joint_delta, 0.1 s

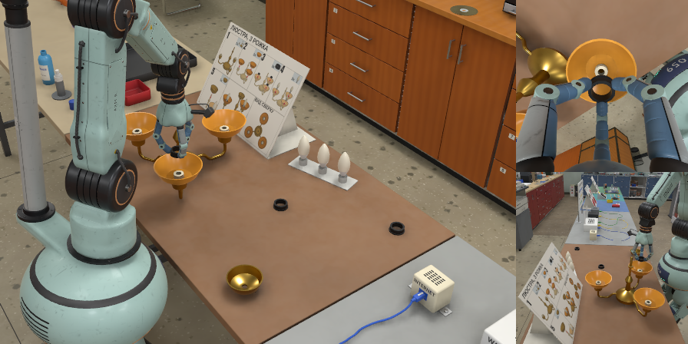R joints -22 -2 134 -4 42 -164, 279 112 179, 0 -1 -100, -99 -16 0, 32, tips 0 -25 146, 21 12 146, -20 12 146. Torso joints 287. Base. Camera -628 -1047 1150, 59 56 -58, 69 -72 0

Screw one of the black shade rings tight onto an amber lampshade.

R501508504505489472485t500513495i482490491m517490491
